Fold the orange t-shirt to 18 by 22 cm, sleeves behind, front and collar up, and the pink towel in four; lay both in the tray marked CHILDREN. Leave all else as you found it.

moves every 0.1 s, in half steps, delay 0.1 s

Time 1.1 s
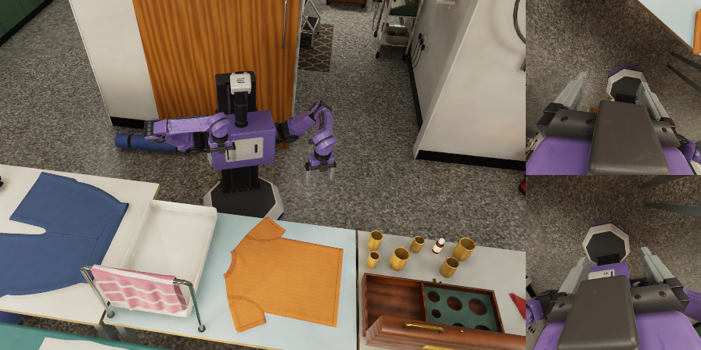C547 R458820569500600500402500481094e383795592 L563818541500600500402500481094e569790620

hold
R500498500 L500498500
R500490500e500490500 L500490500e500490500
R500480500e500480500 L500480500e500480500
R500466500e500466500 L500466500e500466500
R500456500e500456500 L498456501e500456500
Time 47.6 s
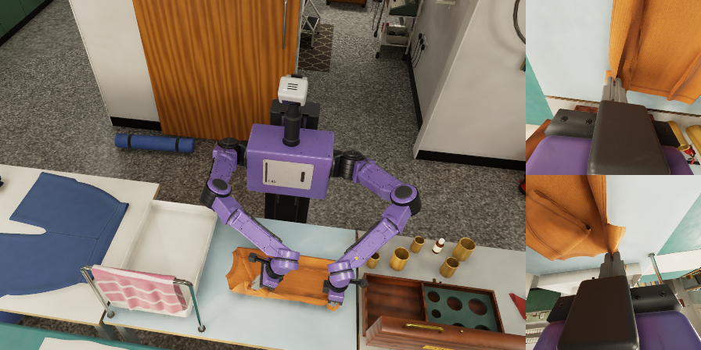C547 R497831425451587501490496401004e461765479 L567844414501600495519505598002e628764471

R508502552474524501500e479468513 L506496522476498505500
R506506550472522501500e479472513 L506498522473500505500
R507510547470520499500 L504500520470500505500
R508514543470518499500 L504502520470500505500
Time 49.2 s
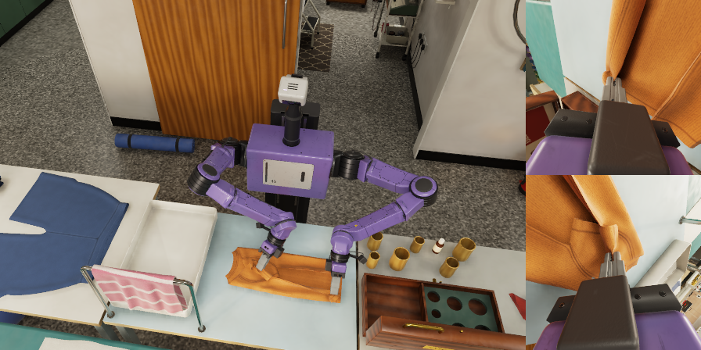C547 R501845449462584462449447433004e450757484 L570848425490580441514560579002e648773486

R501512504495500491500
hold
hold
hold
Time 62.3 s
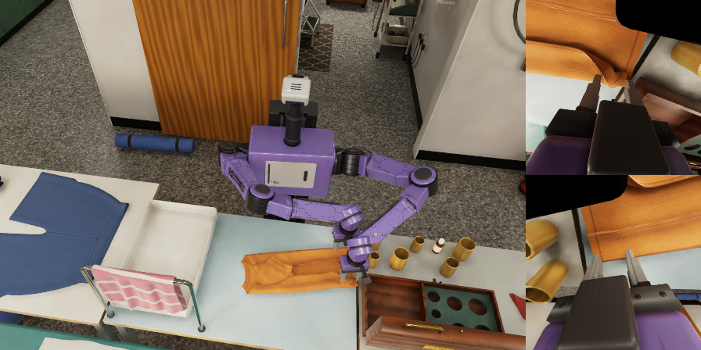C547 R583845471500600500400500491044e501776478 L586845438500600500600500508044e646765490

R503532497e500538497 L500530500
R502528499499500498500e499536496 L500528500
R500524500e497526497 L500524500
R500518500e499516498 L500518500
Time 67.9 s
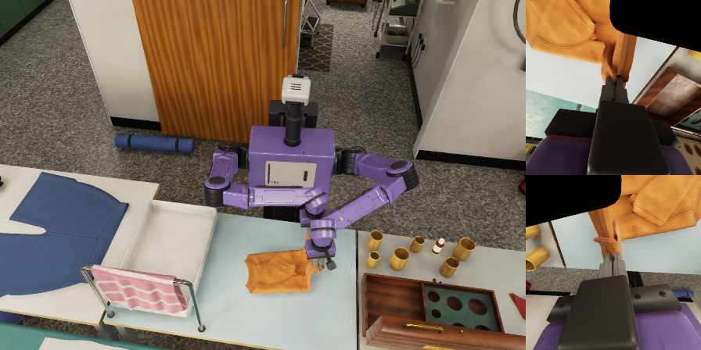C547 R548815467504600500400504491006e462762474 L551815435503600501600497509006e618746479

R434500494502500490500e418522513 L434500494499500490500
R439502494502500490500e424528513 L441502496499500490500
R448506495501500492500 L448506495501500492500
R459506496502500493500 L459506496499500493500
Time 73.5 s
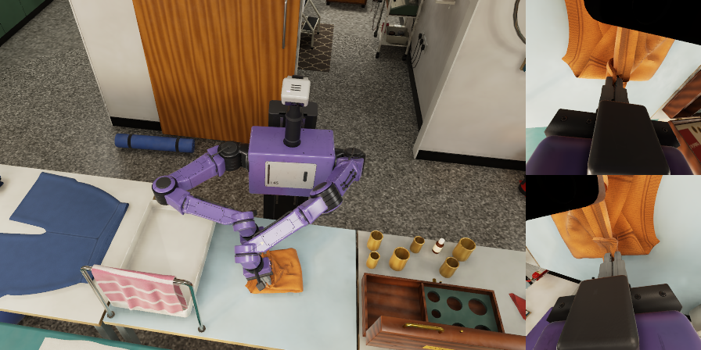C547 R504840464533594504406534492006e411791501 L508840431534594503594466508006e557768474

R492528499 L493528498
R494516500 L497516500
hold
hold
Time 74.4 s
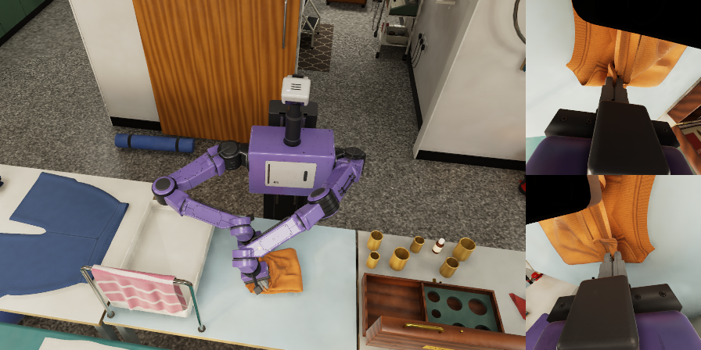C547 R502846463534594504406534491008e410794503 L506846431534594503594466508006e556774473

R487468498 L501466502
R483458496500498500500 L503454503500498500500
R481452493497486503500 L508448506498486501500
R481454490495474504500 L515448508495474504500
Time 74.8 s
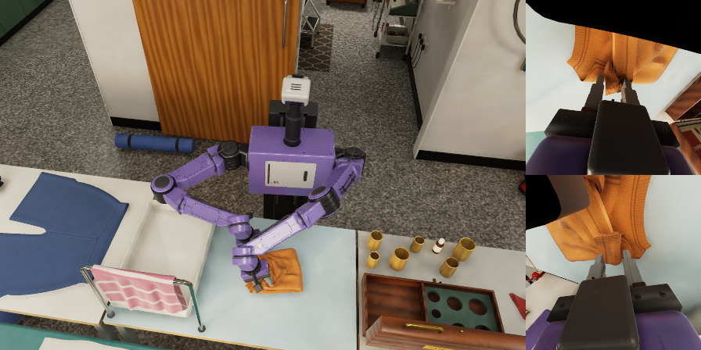C547 R500841463534594504407534491035e409792504 L506841431534594503594466508034e557771473

R484460488492462507500 L519458510494462505500
R487468488492456507500 L521466509492456507500
R490476488491454508500e511496482 L521474509492452507500
R491482489491454508500e511498482 L519478510491452508500
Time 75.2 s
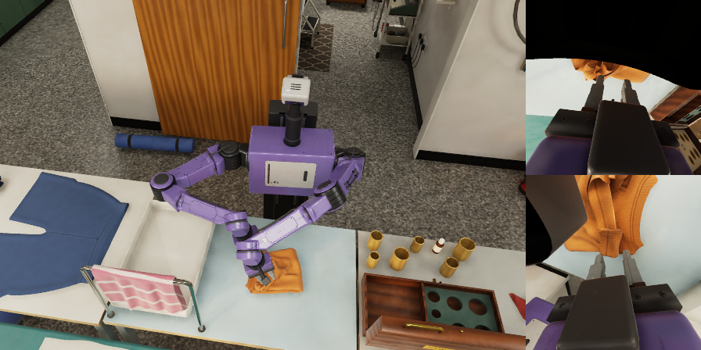C547 R497834461530595506409531473035e410788503 L509834432531595505591469526034e562764473

R492486491491454508500e511498482 L519482510491452508500
R492486491491454508500e516500481 L519484510492454507500
R495486491491452508500e514498483 L519486510492454507500e537470500
R494488490491454508500e516500481 L518488511492454507500
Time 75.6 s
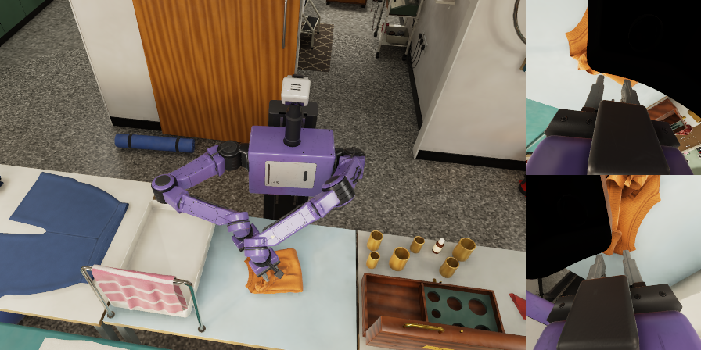C547 R496832460524597509419525448035e412788499 L512830434524597508581475552034e568757473

R494492490491454508500e516500481 L520490511491454508500
R495490488491454508500e516498481 L520488511491454508500
R496492490491454508500 L522490513491454508500
R496492490490454506500 L522492513492452507500
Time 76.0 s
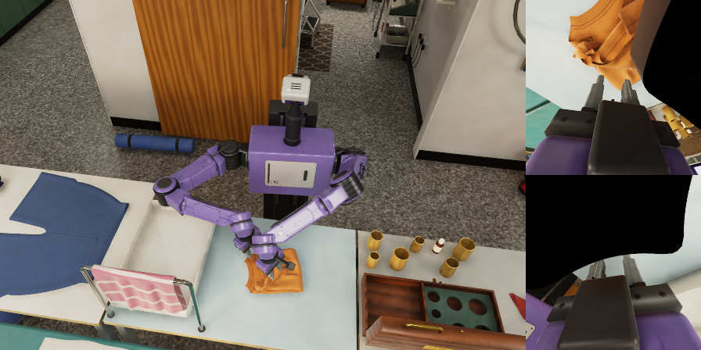C547 R494830458517598509435519426035e414788496 L515828435518598508565482574034e574751473

R496492490491454508500 L523492514492452507500
R497494487491454508500 L522494516492452507500
R498494486491454508500 L523494517491454508500
R498494486490454506500e517506486 L527496519491454508500
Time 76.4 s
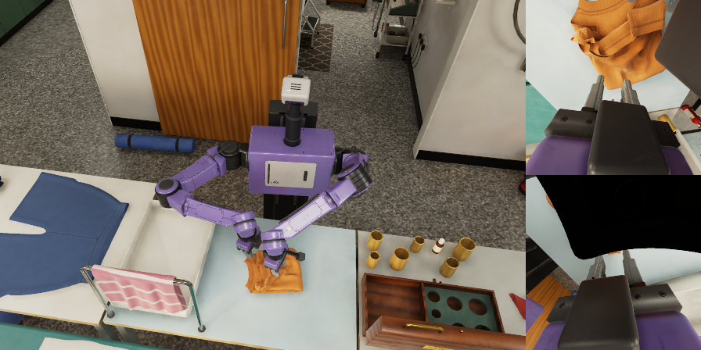C547 R494828456510599508460511409035e417787493 L519827438511599507539489591034e581743477

R500496484490454506500 L530496522491454508500e538464523
R501498483491454508500 L531498523492454507500
R501500480491454508500 L536502529492454507500
R503498476491456508500 L540502531492456507500
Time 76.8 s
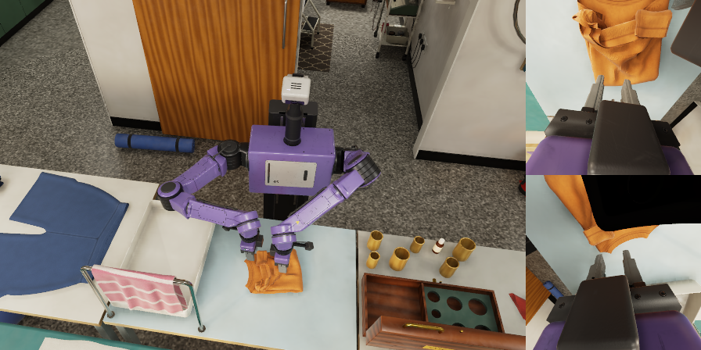C547 R494828453504600504486505401035e420789490 L524827442505600504514496599034e588737481

R503500476492464507500 L541504536494464505500
R504502478494474505500 L537504534495474504500
R504502480 L528506529
R504502486497492500500 L521506521498492501500
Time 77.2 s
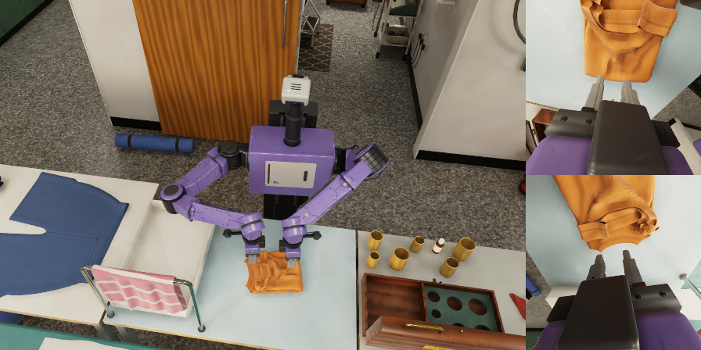C547 R494828449500600501505501400035e422789489 L530827447501600500495500600034e592732485

L513504512
R500500497
hold
hold
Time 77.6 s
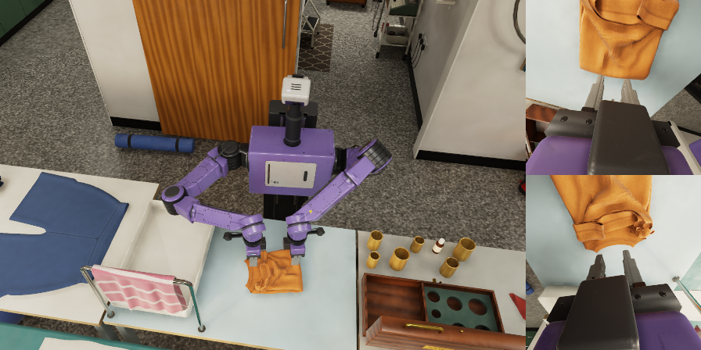C547 R495828448500600500509500400035e423790488 L533828449500600500491500600034e594730487

hold
R507502499500502500540 L497502500501500504540
R514502501500500500540 L496506501499500511540
R524504500500500500540 L496510501499500520540
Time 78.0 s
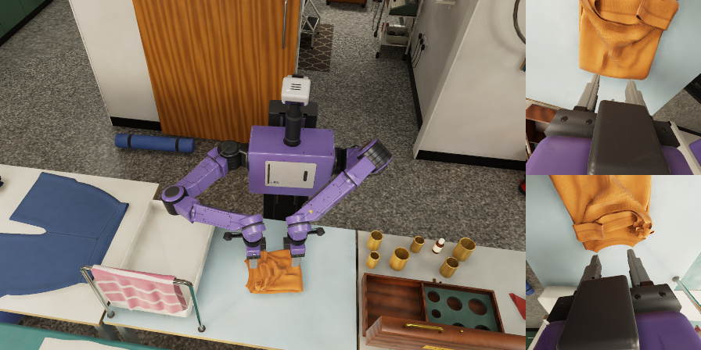C547 R495828447501600500508500400064e423790488 L533828449499600500491500600064e594730487

R530506501500500500519 L496514501497500527520
R538508501 L493518501498502534500
R541510501 L490522501497500539500
R544510502e531504478 L490524501497500542500
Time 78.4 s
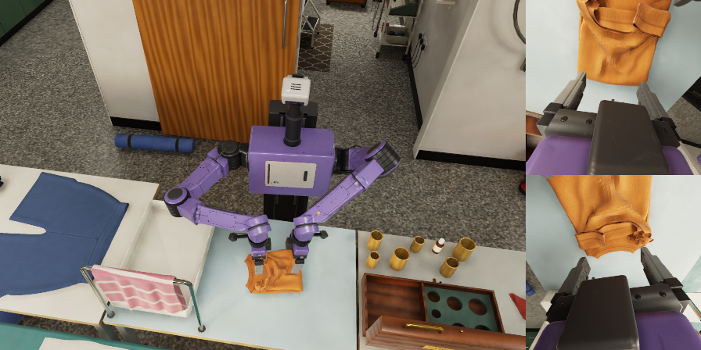C547 R500829448500600500508500400094e426790485 L532831450483599499492500600094e601732486

R543510500501500502500e536510477 L493524501497500545500
R541512501 L493524501495500546500
R537514503 L493522501495500546500
R531516502 L493524501496500544500
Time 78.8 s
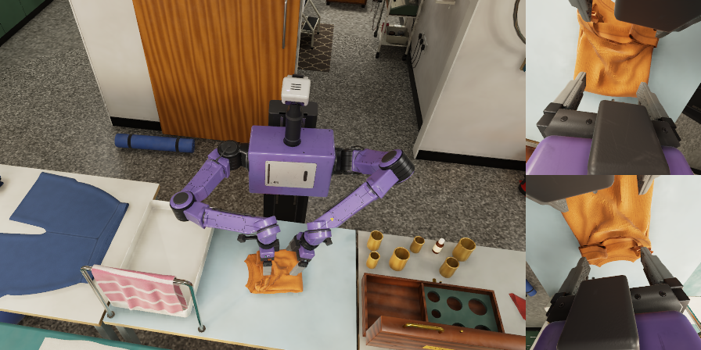C547 R507831448500600501508501400094e431791482 L530835450459591497492499600094e614738484

R525518502 L494526500497500539500
R525524502 L494532500498500528500
R525530502 L494538500
R524536503 L494542500
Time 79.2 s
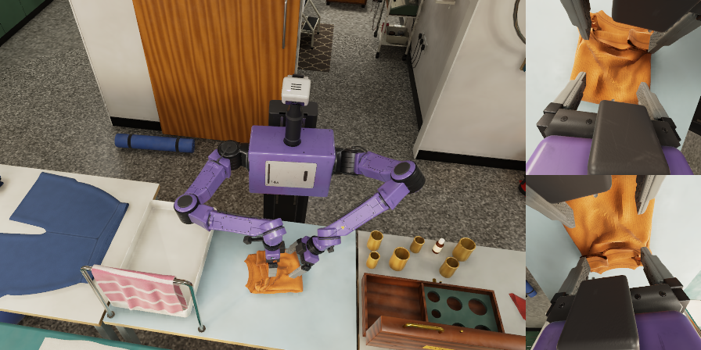C547 R512835448500600501508501400094e435792480 L529840450440580496492499600094e625748481

R518538503 L494542500
R513538502e508532501 L496538501
R507534502 L498530501
R503528500 L501522502
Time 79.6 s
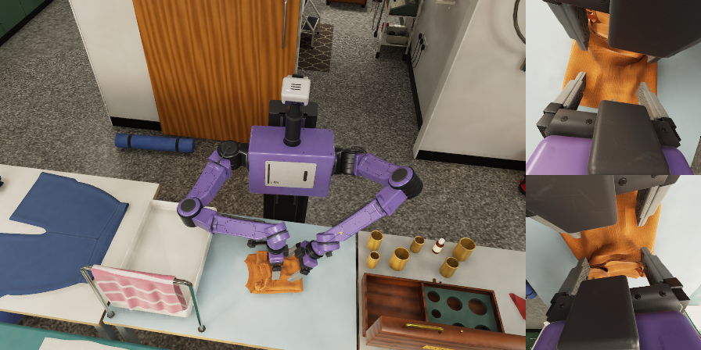C547 R515842448500600501508501400094e438797479 L528847450440580496492499600094e623753477

R500520500 L500514500
R500512500
L500504500
hold
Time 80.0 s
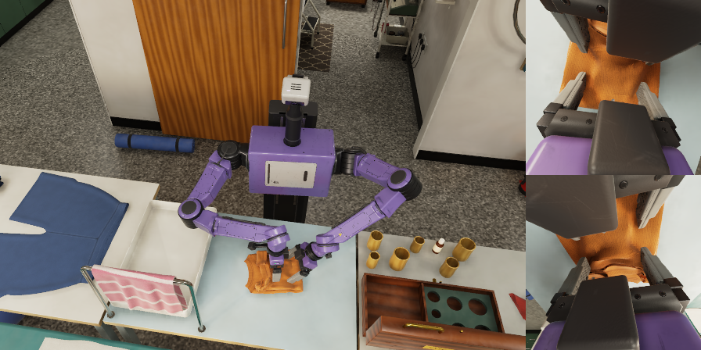C547 R515844448500600501509501400094e438799479 L528849450439579495492499600094e623753477

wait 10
R502506499
R500510497
R502518496
R499522496
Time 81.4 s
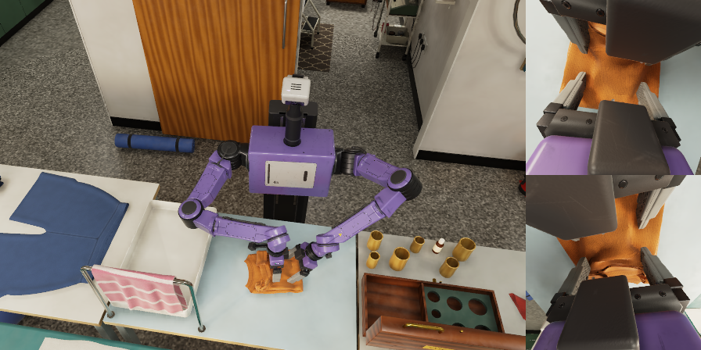C547 R515845448500600500509500400094e438800479 L529849450439579495492500600094e623753477

R492520497497500500500
R482516494
R472508495
R469504495e478508514
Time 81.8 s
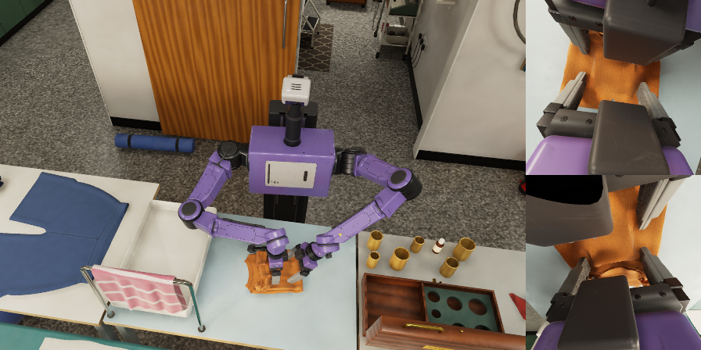C547 R514848447500600499509499400094e436801480 L529849450439579495492500600094e623753477

R465502496e475508517
R466502498
R465502496
R466502498
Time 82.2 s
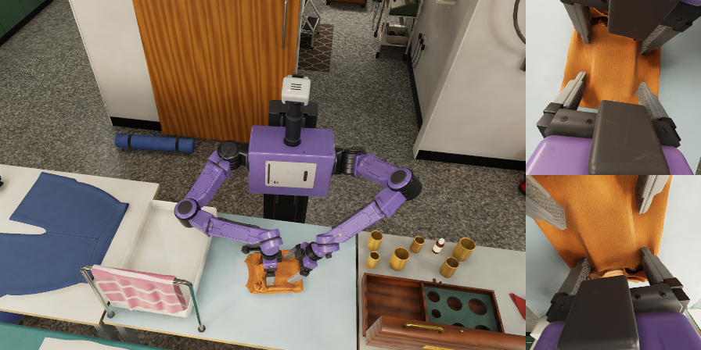C547 R509849447500600499509499400094e433802483 L529849450439579495492500600094e623753477

R465502496
R465502496
R464502495
R465502496e476502518
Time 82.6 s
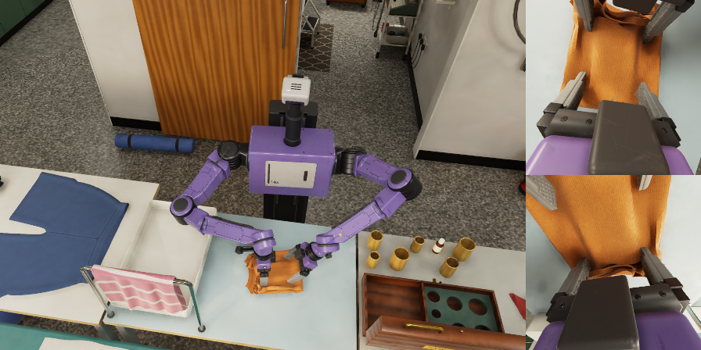C547 R503849446500600499509499400094e429802485 L528849450439579495492500600094e623753477

R465502496e480506517
R465502496
R465502496
R465502496
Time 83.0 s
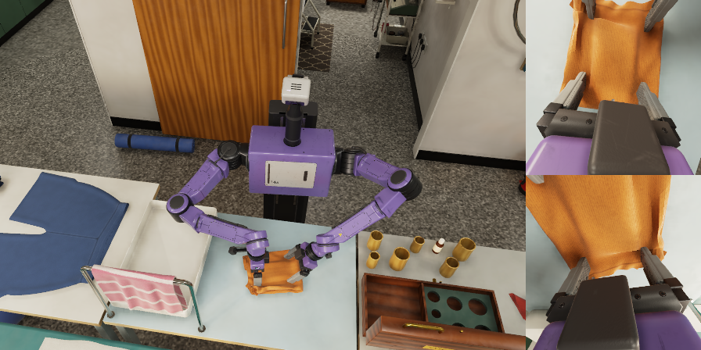C547 R497849446500600499509499400094e424802489 L528849450439579495492500600094e623753477

R466502498
R466500498
R468496496
R469492498
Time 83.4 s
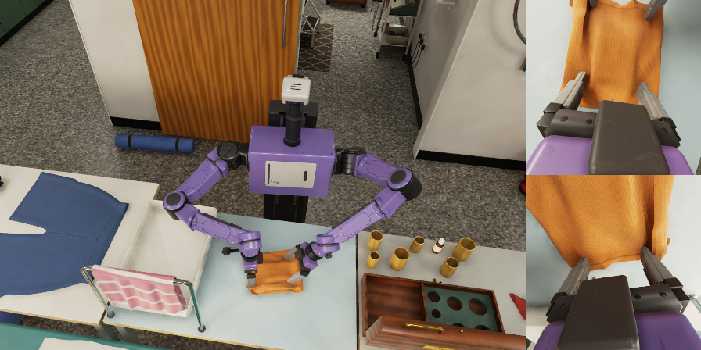C547 R491849445500600499509499400094e421802492 L529849450439579495492500600094e623753477

R475484498e486494512
R480476499e491494508
R486470499
R489468499
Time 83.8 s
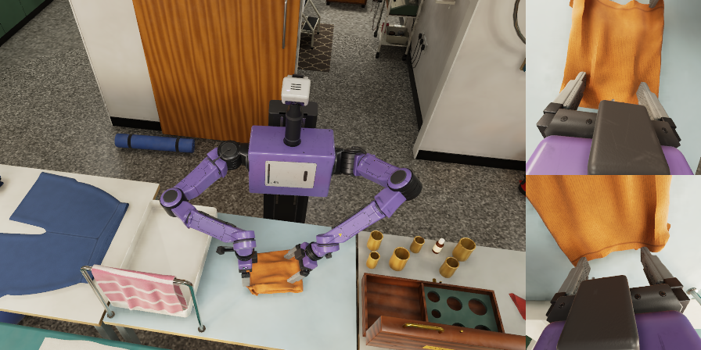C547 R486846445500600499509499400094e418800494 L529849450439579495492500600094e623753477

R490468498
R492468499
R493468501
R493466501
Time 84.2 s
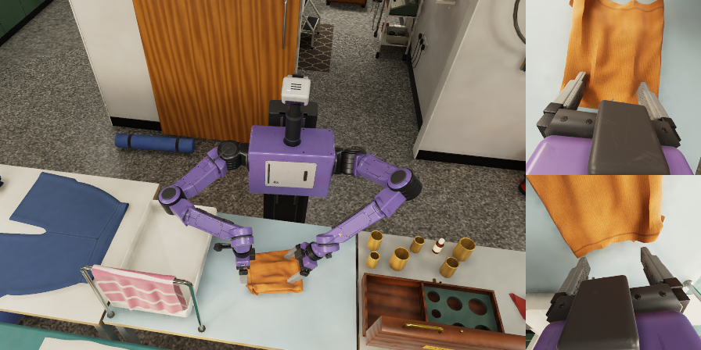C547 R485842445500600499508499400094e418798494 L529849450439579495492500600094e623753477

R494470500
R494474500
R497480500
R497484500
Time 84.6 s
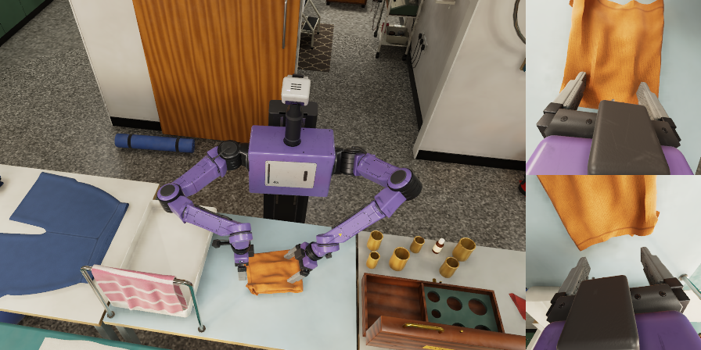C547 R484836445500600499508499400094e417794494 L529849450439579495492500600094e623753477

hold
hold
hold
hold
